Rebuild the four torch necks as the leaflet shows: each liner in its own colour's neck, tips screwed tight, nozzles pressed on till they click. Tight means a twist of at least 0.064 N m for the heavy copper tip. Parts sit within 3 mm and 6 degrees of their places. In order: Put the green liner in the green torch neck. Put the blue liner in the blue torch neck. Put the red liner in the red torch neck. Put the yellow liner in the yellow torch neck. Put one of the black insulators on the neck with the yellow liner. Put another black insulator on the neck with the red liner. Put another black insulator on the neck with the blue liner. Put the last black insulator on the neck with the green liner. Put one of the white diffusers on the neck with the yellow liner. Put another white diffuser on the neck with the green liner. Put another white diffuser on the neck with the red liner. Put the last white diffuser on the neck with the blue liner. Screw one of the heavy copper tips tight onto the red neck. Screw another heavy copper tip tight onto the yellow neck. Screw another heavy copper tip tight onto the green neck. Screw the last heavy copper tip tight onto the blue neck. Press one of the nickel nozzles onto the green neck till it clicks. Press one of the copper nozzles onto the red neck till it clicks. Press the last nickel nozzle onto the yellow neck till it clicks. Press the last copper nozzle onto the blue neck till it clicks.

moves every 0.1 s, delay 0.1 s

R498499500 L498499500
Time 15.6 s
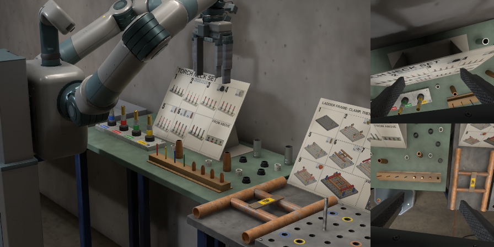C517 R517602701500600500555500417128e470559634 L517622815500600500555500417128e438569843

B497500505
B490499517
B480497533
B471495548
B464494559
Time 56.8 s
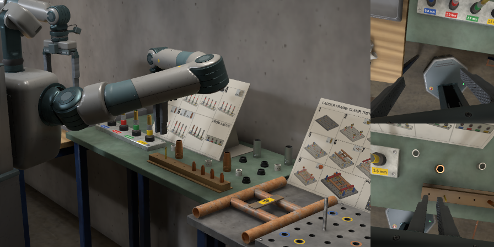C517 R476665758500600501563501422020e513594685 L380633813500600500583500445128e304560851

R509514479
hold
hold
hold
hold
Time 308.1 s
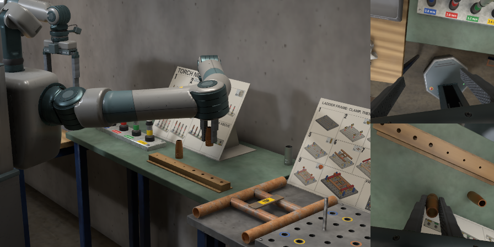C517 R515668755500600500417500557027e513610668 L380633813500600500583500445128e304559851

R457474544500488500500
R457474544500488500500
R456475544501488500500
R456476544501488501500
R456477544501489501500e494474554
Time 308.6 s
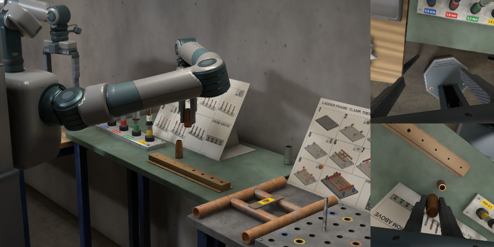C517 R497657774501600500408501540027e515598690 L380633813500600500583500444128e304560851

R456478545500489500500e491474556
R455478545500488500500e488475557
R455479545500488500500e485478557
R455479545501488500500e482480556
R456480545501488500500e480482555
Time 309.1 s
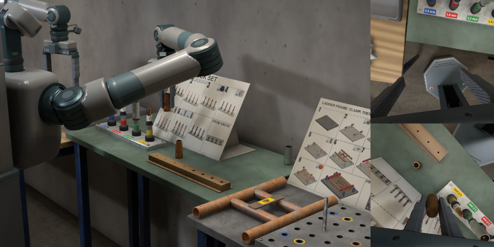C517 R478648795500600499403500523027e510587714 L380633813500600500583500444128e304559851

R456481545501488500500e477484555
R456482545500489500500e474485555
R455484545500489500500e472488555
R455485546501489500500e469490554
R454487546501488500500e467492552
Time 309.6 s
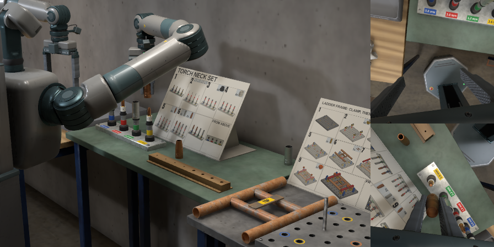C517 R458640815500600499400500506027e500579738 L380633814500600500583500444128e304559851

R454491546501488501500e465495551
R455495546501488500500
R457506544501488500500
R461516539501489500500
R472523527501491500500
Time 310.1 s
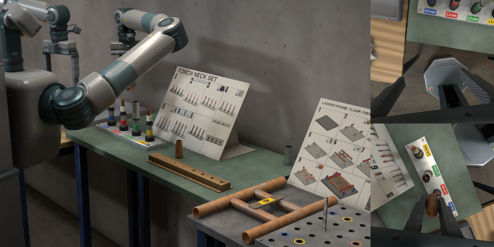C517 R439639836500600499401500487027e484577761 L379633814500600500583500444128e304559851

R485523515501493500500
R495516504
hold
hold
hold
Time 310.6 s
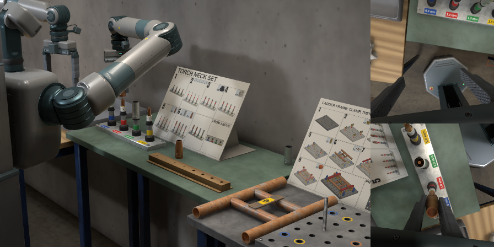C517 R433647841500600500402500479027e479582770 L380633814500600500583500444128e304559851

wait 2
R501499499
R501500499
R502500498
R502500498
hold
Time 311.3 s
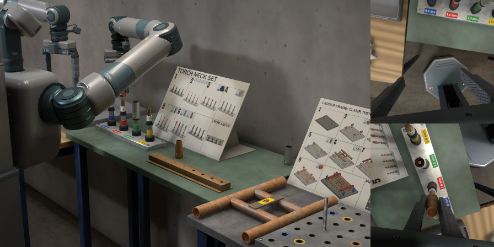C517 R433647841500600500402500480027e479582770 L379633814500600500583500445128e304559851

hold
hold
R499503498
R499508498
R499518498
R499525498
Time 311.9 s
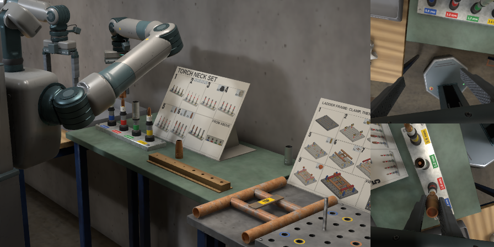C517 R433649841500600500402500480027e480583770 L379633814500600500583500444128e304559851

R499527498
R500525498
R500522499
R500521499
R500520499
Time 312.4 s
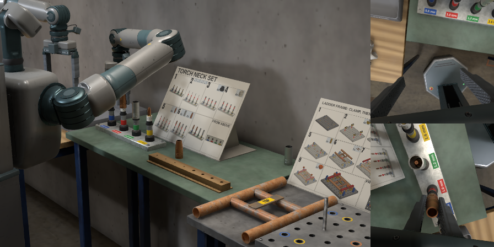C517 R433660841500600500402500480027e482589771 L380633814500600500583500444128e304559851

R500519498
R500516498
R500510498
R500501498
R500497498
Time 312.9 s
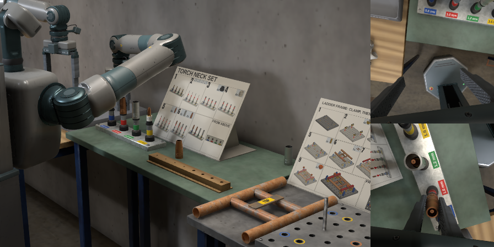C517 R433665841500600500402500480027e483592771 L379633813500600500583500444128e304559851

R500496498
hold
hold
R500496498500500500517
hold
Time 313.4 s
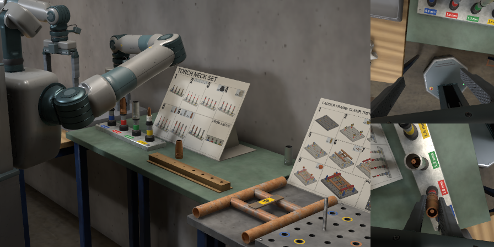C517 R433665841500600500402500480027e482591771 L380633814500600500583500444128e304559851

hold
hold
R500498500
R500491499500497500500
R499479499499494500500e495490500
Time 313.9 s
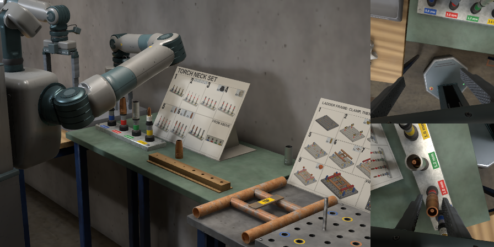C517 R434664841500600500402500480044e482591771 L380633814500600500583500444128e304559851

R500462498498488499500e491482500
R502448497498484499500e489476499
R508442492497481499500
R518443485497481499500
R530453475497481498500
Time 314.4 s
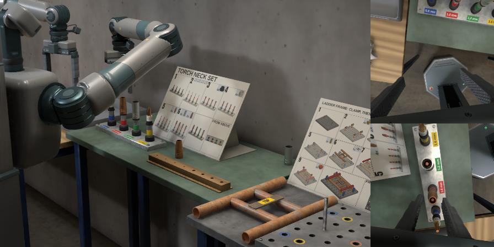C517 R435645840501600497409500459044e480583770 L379633814500600500583500444128e304559851

R540463468497480498500
R546474463497480498500
R549482461497480498500e526493462
R550489460497481498500e525490457
R550493459497480498500e525494457
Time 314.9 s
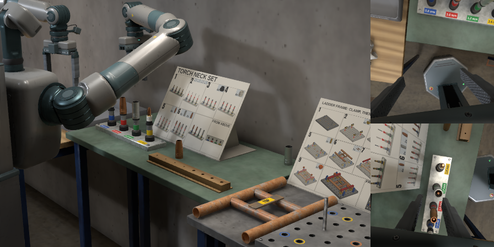C517 R453632826505600494425500434044e488578757 L380633814500600500583500444128e304559851

R550496459497480497500e524496456
R550499459498480497500e522497455
R551501459498481497500e522501454
R550504459498481497500e523509455
R550505459498481497500e523515456
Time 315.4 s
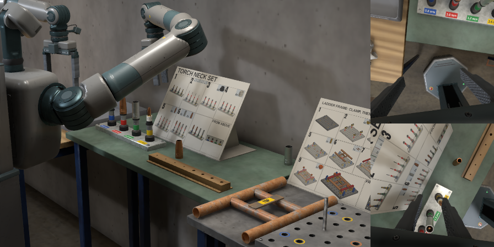C517 R476631808511599494449500414044e499575736 L380633813500600500583500444128e304559851

R550506460498480496500e519511454
R550507460498480496500e515507452
R550507460498480496500e514510451
R549508460499480497500e514517452
R550509461499481497500e514522453
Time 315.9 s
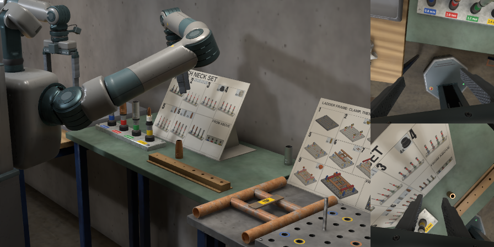C517 R499634790517598496477500403044e507580713 L380633813500600500583500444128e304559851

R550509461499481496500e512524453
R551509461499481496500e510525454
R550510462499482496500e507525455
R551510463500484497500e505526458
R551511464500489498500e503525462
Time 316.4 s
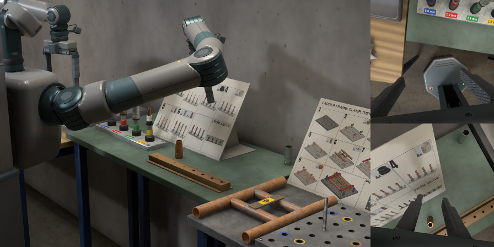C517 R521639773522598502506500400044e512590691 L380633813500600500583500444128e304559851

R551512465e501521467
R552513466
R552514467
R553515468
R553516470
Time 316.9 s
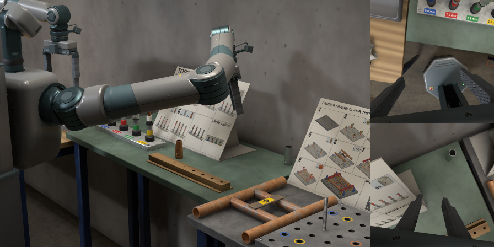C517 R545645758522597504513501401044e513600676 L380633813500600500583500445128e304559851

R554518475
R555521480
R554526489
R553531497
R551534504500500498500
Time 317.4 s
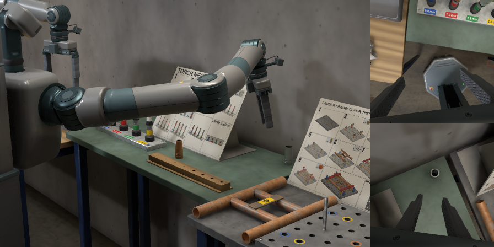C517 R570655749522598503513500401044e514606673 L380633813500600500583500444128e304559851

R547535507
R535531506
R522525505
R510514503
R503505502
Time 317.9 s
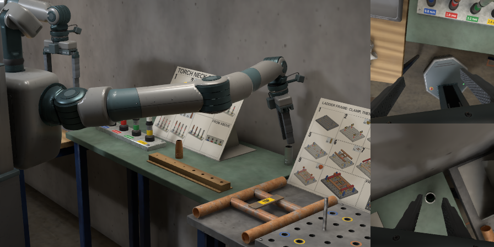C517 R587670751523597503513500401044e516609683 L380633813500600500583500444128e304559851

R500500501500500499500
hold
hold
hold
R498498500
R497500501
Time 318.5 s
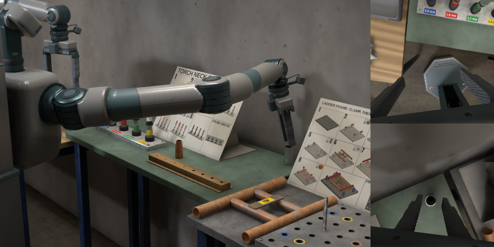C517 R587671751523597503513500401044e516610684 L380633813500600500583500445128e304559851

R496504502
R496513502
R497524501
R498530500
R499529499
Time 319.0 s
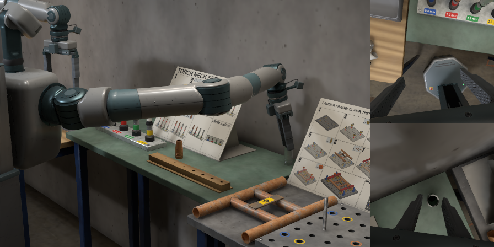C517 R586677752523597503513500401044e516611684 L380633813500600500583500445128e304559851

R499521500e501503504
Re500502502
R498502500
hold
R499499499500500500460
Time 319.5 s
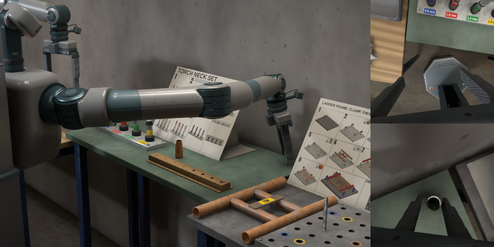C517 R587684752524597503513500401044e517614684 L380633813500600500583500444128e304559851

R499499500500500500460
R498498500500500500473
R498498500
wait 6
R497497500
hold
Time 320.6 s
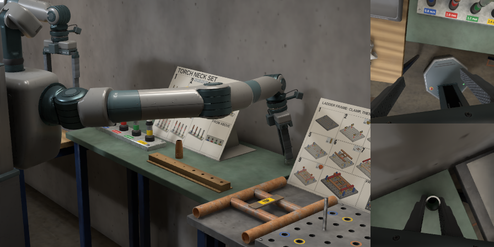C517 R586684752523597503513500401027e517614684 L380633813500600500583500444128e304559851

R497497500
hold
R498498500
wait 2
R498487500
R497475500500499500500
R495458501
